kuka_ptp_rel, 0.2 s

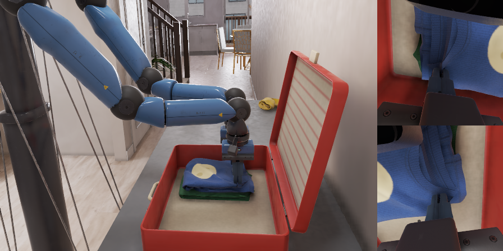R joints -15 31 57 0 -88 -75, 596 -74 66, 0 0 -100, 100 1 0, 3. L joints -17 30 58 0 -88 -73, 589 60 66, 0 0 -100, -100 0 0, 4. Torso joints 766. Base. Camera 575 -1036 574, -12 94 -32, 99 11 -4

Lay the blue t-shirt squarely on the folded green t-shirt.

R: PTP_REL {A1 0.15, A2 0.54, A3 -1.72, A4 -0.01, A5 1.20, A6 -0.15}
R: GRIP(0.5)
L: PTP_REL {A1 0.01, A2 0.64, A3 -1.73, A4 0.00, A5 1.10, A6 -0.01}
L: GRIP(1.8)
